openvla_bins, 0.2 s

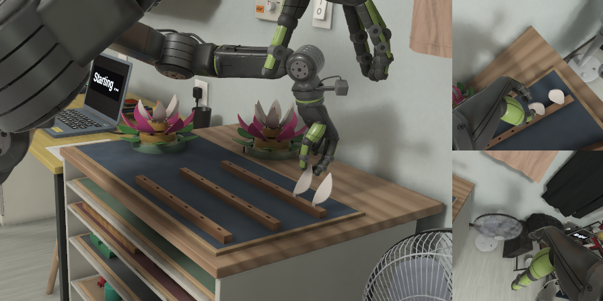R 108 -94 681, -3 96 29, 99 -2 17, 96, tips 15 -12 123, 21 106 124, 4 106 125, -13 107 122, -28 104 102. L 180 35 1290, -35 93 6, -75 -24 -61, 20, tips 15 -29 124, 23 -64 125, 6 -64 125, -10 -41 66, -22 -39 59. Base. Camera 493, 4 -95 -29

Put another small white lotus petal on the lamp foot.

128 128 128 128 128 128 255 128 128 128 128 128 128 128 128 128 128 128 128 128 128 128 126 139 130 128 128 128 54 128 128 128 128 128 128 128 128 128 128 128 128 128 128 128 128 128 128
